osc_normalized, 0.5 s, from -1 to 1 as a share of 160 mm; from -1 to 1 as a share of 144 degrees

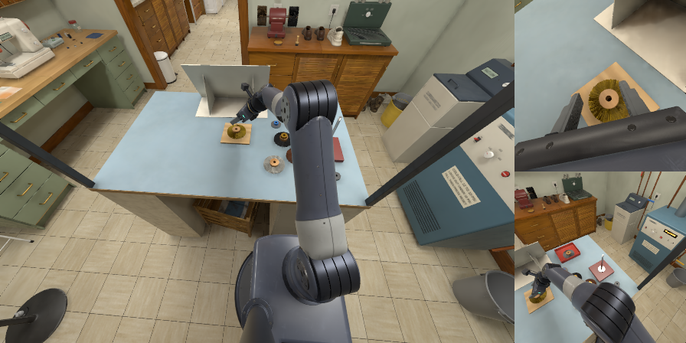R 675 303 953, 26 66 -71, 92 -39 -2, 58. Base. Head 4 56. Camera 13 159 1492, 56 4 -83, 7 -100 0

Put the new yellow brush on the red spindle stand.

[-0.007, 0.000, -0.103, 0.000, 0.000, 0.000, -0.06, 0.000, 0.000, 0.000, 0.000, 0.000]
